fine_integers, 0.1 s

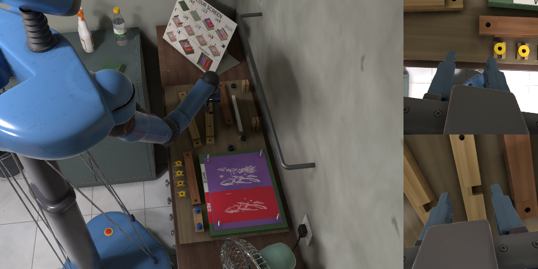R 646 -51 84, 18 19 -97, 72 -69 0, 54. L 370 -74 108, 40 -40 -82, -71 -71 0, 40. Base. Camera -343 -991 1547, 45 45 -77, 71 -71 0
64647,-5105,8406,-27747,-11863,-3663,5367,37018,-7393,10762,25858,-10672,8085,4016,0,0,0

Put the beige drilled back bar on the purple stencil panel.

64750,-5141,8379,-27748,-11861,-3668,5367,37027,-7419,10639,25861,-10675,8081,4016,-4,-7,-2
